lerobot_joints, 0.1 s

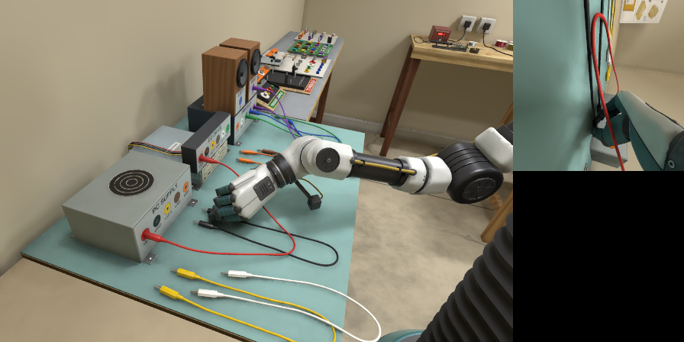R joints 27 7 78 34 -41 -95, 678 -250 11, 76 -32 -56, 43 90 7, 0, tips 13 37 124, 16 57 126, 6 44 68, -10 40 59, -21 39 54. Torso joints 338. Base. Camera 677 229 464, -13 -80 -59, -99 11 6
{"j1.pos": 26.6, "j2.pos": 6.5, "j3.pos": 77.7, "j4.pos": 34.1, "j5.pos": -40.6, "j6.pos": -95.0, "grip.pos": 0, "thumb_x.pos": 13.1, "thumb_y.pos": 36.6, "thumb_z.pos": 124.3, "index_x.pos": 15.8, "index_y.pos": 56.9, "index_z.pos": 126.1, "middle_x.pos": 6.2, "middle_y.pos": 44.0, "middle_z.pos": 67.6, "ring_x.pos": -9.5, "ring_y.pos": 39.7, "ring_z.pos": 59.2, "little_x.pos": -21.0, "little_y.pos": 39.2, "little_z.pos": 53.5, "t1.pos": 338.3, "forward.pos": 0.0, "left.pos": 0.0, "turn_left.pos": 0.0}

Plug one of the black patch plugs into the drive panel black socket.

{"j1.pos": 26.6, "j2.pos": 6.6, "j3.pos": 79.4, "j4.pos": 33.1, "j5.pos": -42.2, "j6.pos": -93.6, "grip.pos": 0, "thumb_x.pos": 16.3, "thumb_y.pos": 53.8, "thumb_z.pos": 118.4, "index_x.pos": 18.8, "index_y.pos": 38.5, "index_z.pos": 119.0, "middle_x.pos": 6.2, "middle_y.pos": 43.9, "middle_z.pos": 65.4, "ring_x.pos": -9.6, "ring_y.pos": 40.7, "ring_z.pos": 57.1, "little_x.pos": -20.6, "little_y.pos": 39.6, "little_z.pos": 52.8, "t1.pos": 338.3, "forward.pos": 0.2, "left.pos": -0.1, "turn_left.pos": 0.0}
